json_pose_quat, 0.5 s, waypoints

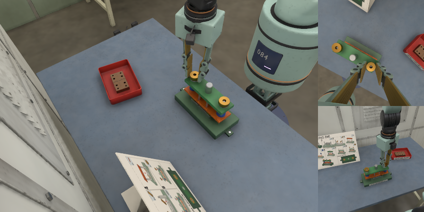R 500 -55 157, 0 0 -100, 36 -93 0, 37. Base. Camera 929 376 790, -31 -50 -81, -81 59 -6
{"arm": {"position": [0.500, -0.055, 0.157], "rotation": [0.001, -0.983, -0.182, 0.001], "gripper": 0.037}, "base": [0.000, 0.000, 0.000]}

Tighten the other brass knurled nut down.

{"arm": {"position": [0.499, -0.055, 0.158], "rotation": [0.001, -0.975, -0.224, 0.001], "gripper": 0.052}}
